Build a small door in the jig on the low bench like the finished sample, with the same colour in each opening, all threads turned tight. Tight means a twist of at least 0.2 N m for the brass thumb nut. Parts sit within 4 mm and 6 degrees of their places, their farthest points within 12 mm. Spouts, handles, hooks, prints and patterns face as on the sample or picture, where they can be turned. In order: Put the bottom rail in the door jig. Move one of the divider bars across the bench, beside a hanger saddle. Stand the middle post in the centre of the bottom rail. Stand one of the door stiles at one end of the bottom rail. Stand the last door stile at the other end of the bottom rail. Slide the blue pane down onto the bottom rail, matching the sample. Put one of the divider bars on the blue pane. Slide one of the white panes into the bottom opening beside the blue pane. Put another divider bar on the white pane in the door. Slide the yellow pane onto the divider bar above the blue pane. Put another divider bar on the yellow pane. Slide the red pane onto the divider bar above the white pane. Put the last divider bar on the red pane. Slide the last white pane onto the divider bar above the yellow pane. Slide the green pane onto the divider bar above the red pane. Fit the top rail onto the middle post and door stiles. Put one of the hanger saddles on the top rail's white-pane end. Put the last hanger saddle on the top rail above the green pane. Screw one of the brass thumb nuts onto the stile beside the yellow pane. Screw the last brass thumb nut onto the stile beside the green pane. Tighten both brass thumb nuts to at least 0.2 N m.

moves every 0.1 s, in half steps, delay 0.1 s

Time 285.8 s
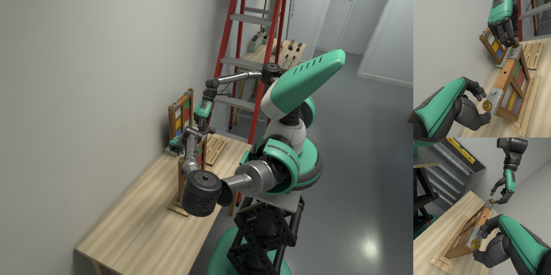C538 R509701526499600500475500403032t515524624i524570625m507570625r490541566l479539560e588650579 L485701471500600501566501425032t515477624i524429625m506429626r490459566l479461559e502639369

R501500502503398501500 L499498503500396500500
R501502502502396499500 L499500503500394500500e465460609
R501502502502396499500e420492456 L499500503497394499500
R500500500503396501500 L500500500497394499500e481464615
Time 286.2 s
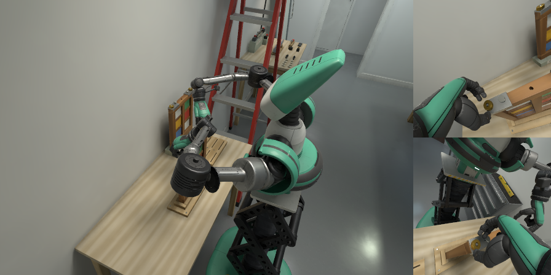C538 R509701527499600500541500409032t515524624i524570625m507570625r490541566l479539560e574651574 L485701471500600502598501482032t515477624i524429625m506429626r490459566l479461559e497634384

R500500500503396501500 L500500500499394498500e491474606
R500500500504396500500e443474450 L500500500499396498500
R500500500504396500500e456446448 L501500502496396497500e509472589
R498498501503400501500e471434452 L500498500497400499500e517464578
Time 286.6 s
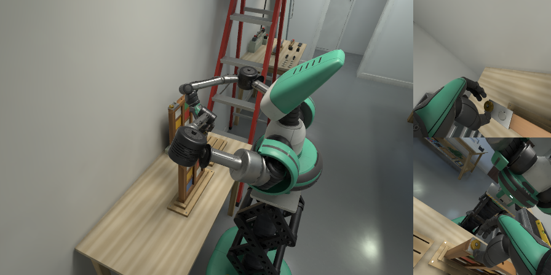C538 R510701526499600499593501464032t515524624i524570625m507570625r490541566l479539560e560648564 L484701471500600502582499557032t515477624i524429625m506429626r490459566l479461559e494629405

R501500502503434501500 L500496500500434500500
R502500499503474501500 L502498499500474500500
hold
R500498500 L500500500
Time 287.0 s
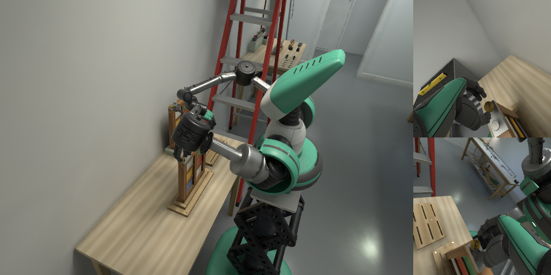C538 R510701526498600500599501513032t515524624i524570625m507570625r490541566l479539560e556640557 L484701471499600501545499589032t515477624i524429625m506429626r490459566l479461559e496625416

hold
hold
hold
R500508500 L500508500
R499518503 L500518500
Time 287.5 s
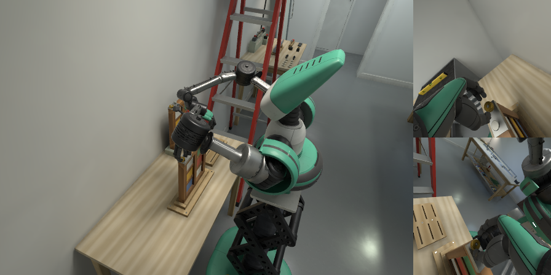C538 R509701527498600500599502512032t515524624i524570625m507570625r490541566l479539560e556640557 L484701472499600501545499589032t515477624i524429625m506429626r490459566l479461559e496625416

R499522503 L500522500
R498518501 L500518500
R500510500 L500510500
hold
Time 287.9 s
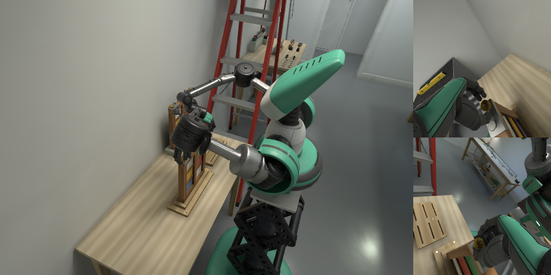C538 R509705527498600500599502512032t515524624i524570625m507570625r490541566l479539560e555642558 L484705472499600501545499589032t515477624i524429625m506429626r490459566l479461559e495627417

hold
Rt500502500i500497500m500497500 Lt500498500i500503500m500503500
Rt500504500i500495500m500495500 Lt500496500i500505500m500506500
Rt500504500m500495500 Lt500496500
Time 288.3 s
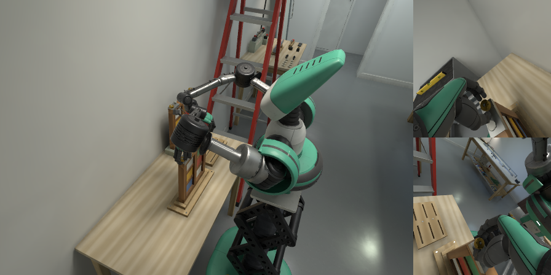C538 R509705527498600500599502512028t515525624i524568625m507568626r490541566l479539560e556642558 L484705472499600501545499589028t515475624i524432625m506432626r490459566l479461559e495627417

Rt500504500i500495500m500494500 Lt500496500i500505500m500506500
Rt500504500i500495500m500494500 Lt500496500i500505500m500506500
Rt500499500i500495500m500497500 Li500505500m500506500
Ri500495500m500500499 Lt500499500i500501500m500501499
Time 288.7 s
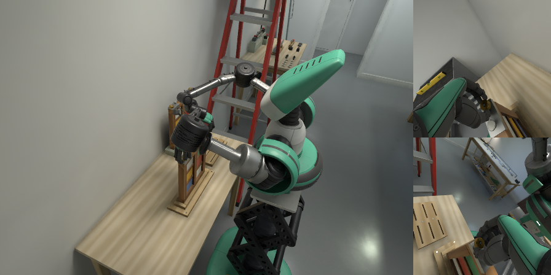C538 R509705527498600500599502512021t515527625i524563625m507564626r490541566l479539560e556642558 L484705472499600501545499589021t515472624i524436626m506438626r490459566l479461559e495627417

Rt500502500i500499500m500497499 Lt501491498i499503499m500503498r500500499l500500499
Rt500511498i499497499m499494498r500500499l500500499 Lt502483495i499506497m500506496r500500497l500500497
Rt501517496i499495498m499492497r500500497l500500497 Lt502479494i499509497m499509496
R500500500500508500500i499494498m499492497l501500497e499496498 L500500500500508500500t502481494r500500497
R500500500500544500500t501516496i499493498m500491497r500500497e508498507 L500500500500544500500t501481494i498510497m499510496r500500497l501499498e505486482
